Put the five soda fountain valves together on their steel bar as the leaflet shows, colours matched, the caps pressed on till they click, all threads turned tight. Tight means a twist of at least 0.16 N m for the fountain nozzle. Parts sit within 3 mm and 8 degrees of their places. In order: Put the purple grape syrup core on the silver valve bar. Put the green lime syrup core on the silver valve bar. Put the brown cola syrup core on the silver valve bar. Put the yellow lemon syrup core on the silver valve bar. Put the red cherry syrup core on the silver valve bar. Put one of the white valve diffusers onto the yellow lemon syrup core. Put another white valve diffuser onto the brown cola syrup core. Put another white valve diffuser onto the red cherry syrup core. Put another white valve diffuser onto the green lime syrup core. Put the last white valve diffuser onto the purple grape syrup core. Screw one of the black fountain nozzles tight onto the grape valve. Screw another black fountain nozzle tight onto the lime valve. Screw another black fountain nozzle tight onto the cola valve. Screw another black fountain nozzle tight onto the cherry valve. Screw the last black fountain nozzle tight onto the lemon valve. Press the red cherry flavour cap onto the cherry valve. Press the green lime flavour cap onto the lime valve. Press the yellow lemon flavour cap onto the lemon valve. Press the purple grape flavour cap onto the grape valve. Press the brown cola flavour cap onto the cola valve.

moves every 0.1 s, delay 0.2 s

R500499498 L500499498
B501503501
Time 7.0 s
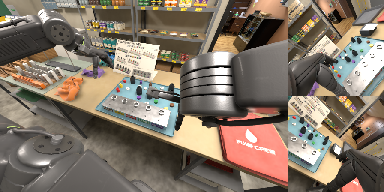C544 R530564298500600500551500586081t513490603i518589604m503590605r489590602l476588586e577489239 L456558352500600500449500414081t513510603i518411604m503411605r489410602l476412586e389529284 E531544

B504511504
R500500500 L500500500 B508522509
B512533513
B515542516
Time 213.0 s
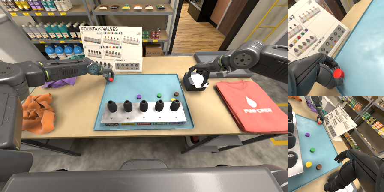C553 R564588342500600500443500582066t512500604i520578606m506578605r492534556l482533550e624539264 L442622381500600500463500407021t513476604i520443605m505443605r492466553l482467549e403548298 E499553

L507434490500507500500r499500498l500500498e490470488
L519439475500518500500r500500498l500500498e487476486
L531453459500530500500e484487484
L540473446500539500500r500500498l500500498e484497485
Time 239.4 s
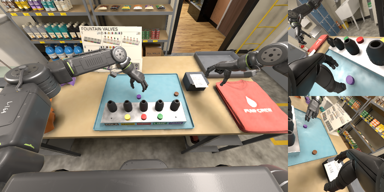C553 R588588342500600500443500582066t512500604i520578606m506578605r492534556l482533550e627545255 L493608346500600500405500531049t512491605i520430606m506430606r492467556l482467550e417556306 E499553

L499529499m500506500e504513500
L499540499t500496500i500505500e506519500
L499543499i500502499m500502499e508523500
L499535499t501487498i500507499m499507498r500500498l500500499e506518499
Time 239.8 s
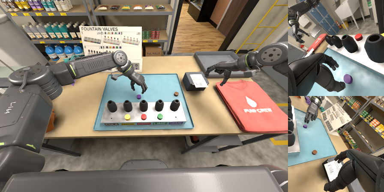C553 R588588342500600500443500582066t512500604i520578606m506578605r492534556l482533550e627545255 L493616346500600500405500531040t513487605i520435606m506436606r492467556l482467550e418560306 E499553

L499523499t500499500i500502500m500501500r500499500l500500499
L499511499t500501500i500499500m500498501l500500501
Lm500497501r500500501l500500501
hold
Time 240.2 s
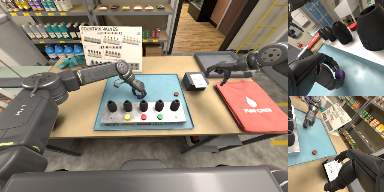C553 R588588342500600500443500582066t512500604i520578606m506578605r492534556l482533550e627545254 L492626346500600500405500531032t513483604i520438605m505438605r492466555l482467550e420565306 E499553

hold
Lt500497500i500502500m500503500
L499499499500499499500t500494500i500504500m500505500
L499499499500500499500i500504500m500505500
Lt500495500i500504500m500505500
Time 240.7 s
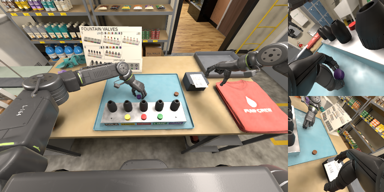C553 R588588342500600500443500582066t512500604i520578606m506578605r492534556l482533550e627545255 L492627346500600500405500530030t513482605i520439605m505440605r492466556l482467550e420565306 E499553

Li500504500m500504500
L499498499t500501500i500504500m500501500
L499494499t500496499i500501500m500502499r500500499
L499487499t501489497i500502499m500504498r500500498l500500498
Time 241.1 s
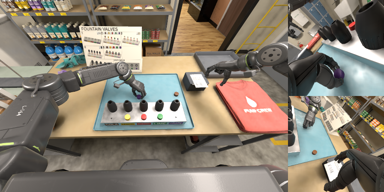C553 R588588342500600500443500582066t512500604i520578606m506578605r492534556l482533550e627545255 L492627346501600500405501531024t513479605i520443605m505443606r492466556l482467550e419565305 E499553

L499474499t501485496i500503499m500506498r500500497l501500498
L500461498t501487497i499504499l501500498
L502445497i499506499m500507498r500500498l501500498e495470502
L506436494500502500500m500508497r500500498l500500498
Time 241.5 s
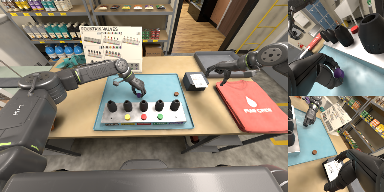C553 R588588342500600499443500582066t512500604i520578606m506578605r492534556l482533550e627545254 L492619346501600500405501530021t513476604i520442605m505443605r492466553l483467548e418562305 E499553

L519440483500505500500t500487496i499507498r500500498l500500498
L534451471500509500500t501486496r500500498l500500498
L547471461499512500500r500500498e525484509
L554486455499514500500r500500498l500499498
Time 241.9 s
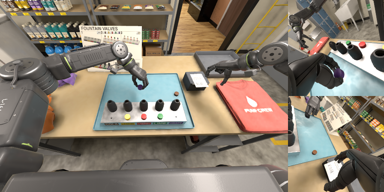C553 R588587342500600500443500582066t512500604i520578606m506578605r492534556l482533550e627545255 L497600343501600500406500534021t513477604i520443605m505444605r492466551l482467546e418552306 E499553

L557496453499515500500
L558499452500515500500
L558501452500515499500r500499499l500499499e550499509
L557503452500514499500
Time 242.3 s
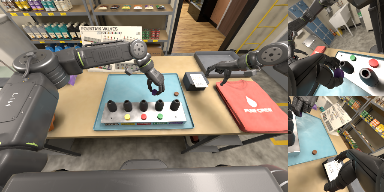C553 R588588342500600499443500582066t512500604i520578606m506578605r492534556l482533550e627545255 L516595327500600500413500549021t513477604i520443605m505444605r492467549l482466544e428548310 E499553

L550512458500513499500
L541522465500511499500r499499499
L526528477500507499500
L514527487
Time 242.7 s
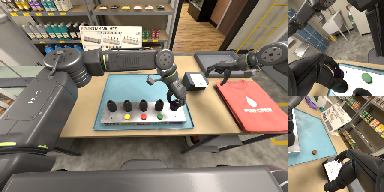C553 R587587343500600500443500582066t512500604i520578606m506578605r492534556l482533550e627545255 L537598310499600500424500565021t513477604i520443605m505444605r492465548l482465543e449550312 E499553

L504519494
L501511497
hold
hold
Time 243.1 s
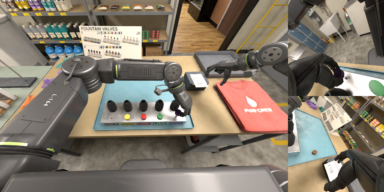C553 R587587343500600499443500582066t512500604i520578606m506578605r492534556l482533550e627545255 L541606307500600499426500567021t513477604i520443605m505444605r491465547l482465543e453554312 E499553

L499500499
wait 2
L499510500
L499519501e504509499
L499520501
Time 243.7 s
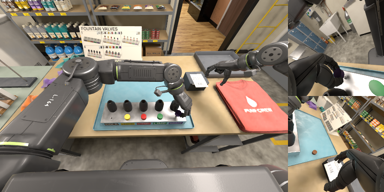C553 R587587343500600500443500582066t512500604i520578606m506578605r492534556l482533550e627545255 L541607307500600500426500567021t513477604i520443605m505444605r491465547l482465543e453555312 E499553

L499513500
L499509499
L499507499
hold
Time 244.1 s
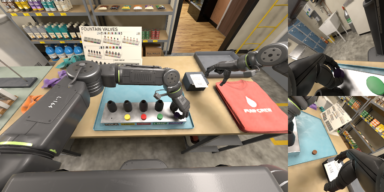C553 R587588343500600499443500582066t512500604i520578606m506578605r492534556l482533550e627545255 L541613308500600499426501567021t513477604i520443605m505444605r491465547l482465543e453558312 E499553

hold
hold
hold
L499503499t501478492i499510498m499511496r500499500
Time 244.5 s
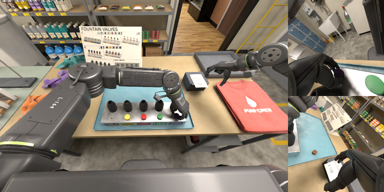C553 R587588343500600500443500582066t512500604i520578606m506578605r492534556l482533550e627545255 L541615308500600499426500567021t513477604i520443605m505444605r491465547l482465543e453559311 E499553

L499507499t502470487i499514496m499515494
L499508499
L499507499t503470487i498515495m500516494
L499507498t503471487
Lt503472488m499515494
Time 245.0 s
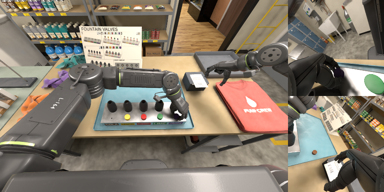C553 R587588343500600500443500582066t512500604i520578606m506578605r492534556l482533550e627545255 L541617308500600500425501567018t512475604i521443605m505445605r491464548l482465543e454561311 E499553

L498503499t503473489i498513496m499514495r500500499
L498500499t504474490i498512497m499512495
L499497499t504476491i498511497
L499496499t504477492m500511496
L499496499t503478492i498511497
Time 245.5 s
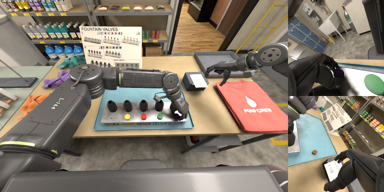C553 R587588343500600500443500582066t512500604i520578606m506578605r492534556l482533550e627545255 L541617308501600500426501567018t512476604i520444605m504445605r491464547l482465543e454561312 E499553

Lt503481494i499509498m501509497r500499500
Lt503480493i499510497m500510496
Lt503481493m500510496
Lt502482494i498509497m500509496
Lt502487496i499506498m500507497
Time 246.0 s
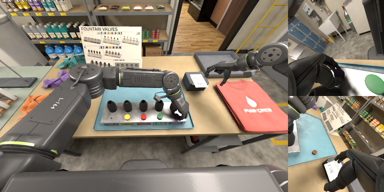C553 R587588342500600500443500582066t512500604i520578606m506578605r492534556l482533550e627545255 L541616308500600500426501567020t513476604i520443605m506444605r492464547l482465543e453560311 E499553

Lt500496499i500502499m500502499
Lt500501500i501500500m499500500
Lt500501500i500499500m500499500
L498497499t500501500i500498500m500498500
L498493499t500502500i500498500m500498500
L499486499t500506500i500495500m500495500r500501501l500500501
L499474499t500511500i499490500m500489499r500500503l500501503e502484502
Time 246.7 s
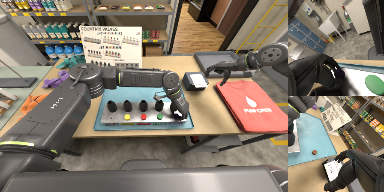C553 R587588342500600500443500582066t512500604i520578606m506578605r492534556l482533550e627545255 L541615308500600500426500567025t512479605i521440605m505441606r492464547l482465543e453560311 E499553

L500462501500498500500t500511500i499490500m500489499r500501504l500501502e499475502
L503455513500485500500i499495500m500493500l501502503
L506456527500470500500m500498500r500502504l501501503
L509470541500455500500l501501502
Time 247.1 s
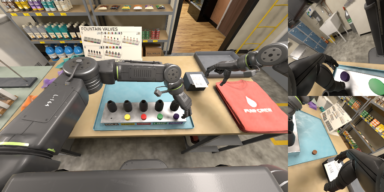C553 R587588343500600500443500582066t512500604i520578606m506578605r492534556l482533550e627545255 L541603309500600500422500563047t512490605i520430605m505430605r492465551l482467546e452552312 E499553

L511485549500446500500r500501503l500500501e499466498
L513495554500441500500l500500501e508462495
L514498555501439500500e517468494
L514500555501439499500r500500501l500500501e522488496
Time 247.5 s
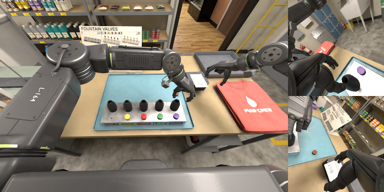C553 R587588343500600499443500582066t512500604i520578606m506578605r492534556l482533550e627545255 L545596325499600499400499507049t512491605i520430605m505430605r492466555l482467548e452540311 E499553

L513502554502440499500l500500501e525509498
L511512548502447499500e530528500
L509523539502456499500e529540499
L506529524502472499500e521541499
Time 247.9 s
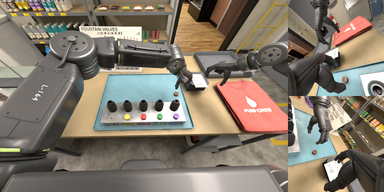C553 R587588343500600500443500582066t512500604i520578606m506578605r492534556l482533550e627545255 L550597344500600498420499440049t512491605i520430605m505430605r492466555l482467550e460540311 E499553

L502529511502486500500e512537498
L500521502e504527498
L498512499e502518499
L499505499
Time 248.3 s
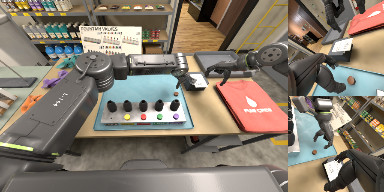C553 R587588342500600500443500582066t512500604i520578606m506578605r492534556l482533550e627545255 L552606351500600499437499422049t512491605i520430605m505430605r492466556l482467550e464550310 E499553

hold
hold
hold
hold
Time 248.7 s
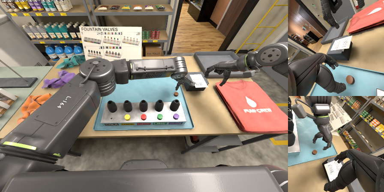C553 R587588342500600499443500582066t512500604i520578606m506578605r492534556l482533550e627545255 L552608351500600500437500422049t512491605i520430605m505430605r492466556l482467550e465555310 E499553

L499514499t500495500i500505500m500505500e502517498
L499529499e504532496
L499542499t500495500i500505500m500505500e505541493
L499543499i500502500m500502500e506540491
L499534498t501487498i500506499m500506498r500500498l500499499e505532491
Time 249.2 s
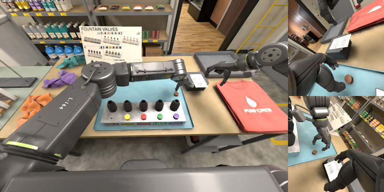C553 R587588343500600500443500582066t512500604i520578606m506578605r492534556l482533550e627545255 L552612351500600500437500422042t512488605i520434605m505434605r492466556l482467550e465559310 E499553

L499522498t500498500i500502500m500502500r499500500l500500501e504523493
L499511498t500502500i500499500m500500501r500500501l500500501
Lm500498501r500500501
L499500499
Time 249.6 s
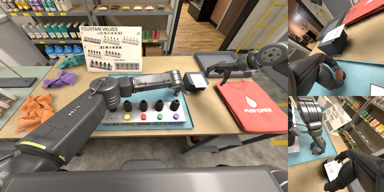C553 R587588342500600500443500582066t512500604i520578606m506578605r492534556l482533550e627545255 L552626351500600500437500422030t513481604i520439605m505438605r491466555l482467550e466572306 E499553

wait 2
Lt500495500i500504500m500505500
L499499499500499500500
Lt500495500i500504500m500505500
L499499499500500500500t500496500i500504500m500505500
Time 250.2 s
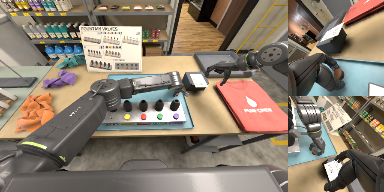C553 R587588343500600500443500582066t512500604i520578606m506578605r492534556l482533550e627545255 L552626351500600500437500422031t513483604i520438605m505439605r492466556l482467550e466572306 E499553

Lt500496500i500504500
L499498499t500500499i500499500m500501500
L499494499t500494499i500501500m500503499r500500499l501500499
L499486499t501488497i499504499m500505498r500500497l501500498
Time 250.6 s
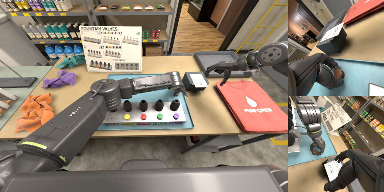C553 R587588343500600500443500582066t512500604i520578606m506578605r492534556l482533550e627545255 L552626351500600500437500422023t513479605i520443605m505444606r492466556l482467550e466572306 E499553

L499473499t501486497i499506499m500507497
L499460499r500500497l501500498
L496445497500501500500t501487496i500507498m500509496l501500498
L491435495500504500500m500509497r500500498l500500498e487464510
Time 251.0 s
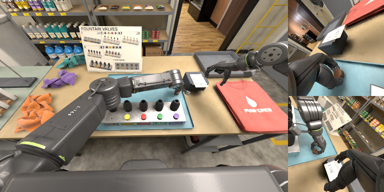C553 R587588342500600500443500582066t512500604i520578606m506578605r492534556l482533550e627545255 L552622351500600500437500422021t513477604i520443605m505444605r492466553l482467549e466570307 E499553

L475439487500512500500r500500498l500500498e465460512
L458451479500521500500e444469510
L442471472500528500500t500486496i499505499m499508497r500500498l500500498e429486505
L434486468499532500500e425498498
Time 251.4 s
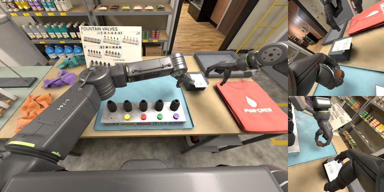C553 R587588342500600500443500582066t512500604i520578606m506578605r492534556l482533550e627545255 L547600349500600501431501428020t513477604i520444605m506444605r492467551l482467546e454556312 E499553

L431496466499534500500e426506491
L430499465498535501500t501486496r500499499l500499499e430508485
L430500465498536501500e432508479
L430500465498536501500
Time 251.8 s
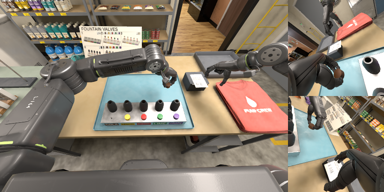C553 R587588342500600499443500582066t512500604i520578606m506578605r492534556l482533550e627545255 L525595338501600501409501459020t513477604i520444605m505444605r492467549l482467544e428557309 E499553

L430500465498536500500
L430500465499535500500r500499499l500499499
L430500465499535500500
L430501465499535501500e456493467
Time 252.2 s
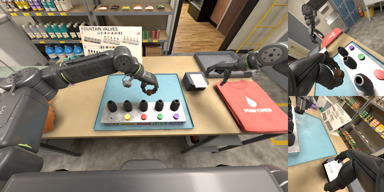C553 R588588343500600500443500582066t512500604i520578606m506578605r492534556l482533550e627545255 L504595328500600501400500495020t513477604i520444605m505444605r492466548l482466544e411559303 E499553

L430502465498536501500e459477467
L432503466498535501500r499499499e463469467
L440512470498531500500e472475471
L450522475498525500500e479481477
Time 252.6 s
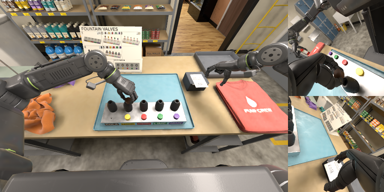C553 R588588343500600500443500582066t512500604i520578606m506578605r492534556l482533550e627545255 L476595314500600501409500542020t513477604i520444605m505444605r492465547l482465543e391555287 E499553

L467528483498517501500e489490487
L481527490499509501500e496497495
L492520496
L497512498
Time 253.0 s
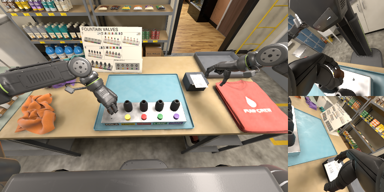C553 R588588343500600500443500582066t512500604i520578606m506578605r492534556l482533550e628545255 L461603307501600500424501565020t513477604i520444605m505444605r491464547l482465543e385551281 E499553

hold
L499501499500501500500
L499500499
hold
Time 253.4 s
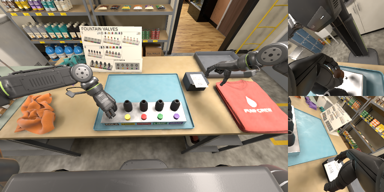C553 R588588343500600500443500582066t512500604i520578606m506578605r492534556l482533550e627545255 L459607306500600500425500567020t513477604i520444605m505444605r491464547l482465543e385551281 E499553

hold
L500510499
L501520499
L500521499
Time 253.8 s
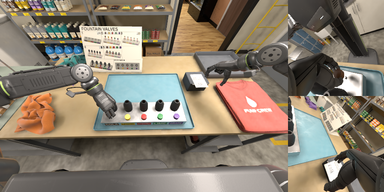C553 R588588343500600500443500582066t512500604i520578606m506578605r492534556l482533550e627545255 L459608306500600500426500567020t513477604i520444605m505444605r491464547l482465543e385551281 E499553

L500514499
L499509499
L500507499
hold
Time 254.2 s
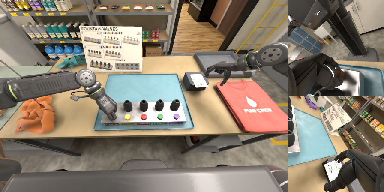C553 R588588343500600499443500582066t512500604i520578606m506578605r492534556l482533550e627545255 L460613306500600499426501567020t513477604i520444605m505444605r491464547l482465543e386554282 E499553

hold
L499500499
Lt501489497i499505499m500507497
hold
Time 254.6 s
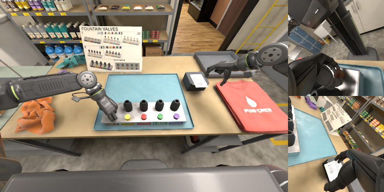C553 R588588343500600500443500582066t512500604i520578606m506578605r492534556l482533550e627545255 L460615306500600500426500567020t513477604i520444605m505444605r491464547l482465543e386555282 E499553

L500500499t501485496i499506498m500508497
L500503499t502477492i498511497m499512495
L500507499i499510497
L499508499t501479493
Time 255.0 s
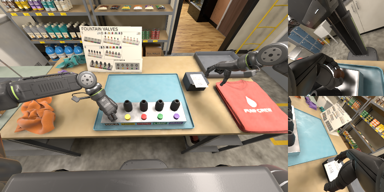C553 R588588343500600500443500582066t512500604i520578606m506578605r492534556l482533550e627545255 L460615306500600500426500567020t513477604i520444605m505445605r491464547l482465543e386555282 E499553

L499507499
L499507499t502476491i498510497m500512495
Lt502472489i498511497m500513495
L500503500t502470487i498513496m500515494
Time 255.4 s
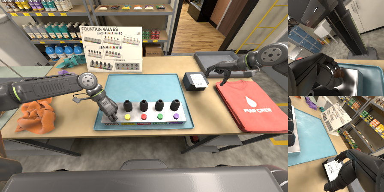C553 R588588343500600500443500582066t512500604i520578606m506578605r492534556l482533550e627545255 L459617306500600500426500567019t513477604i520445604m504445604r491464547l482465543e386556282 E499553

L500500500
L500497499
L500496499t502471488
L500496499t502472489i498512496m500514494
Lt501477491i498510497m501512495
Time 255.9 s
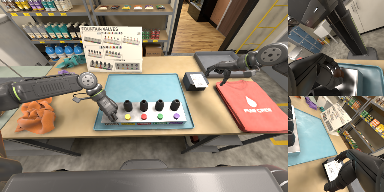C553 R588588343500600499443500582066t512500604i520578606m506578605r492534556l482533550e627545255 L459616306500600500426500567019t513476604i520445605m504445605r491464547l482465543e386555282 E499553

hold
Lt500479492i499509497m500512495
Lt500480493m499511496
Lt500486496i499506498m500508497
Lt500495499i499502500m501503499
L500497499500499500500t500501500i500499500m501500500
Li500499500m500499500
L500497499500500500500t500501500i500498500m500498500
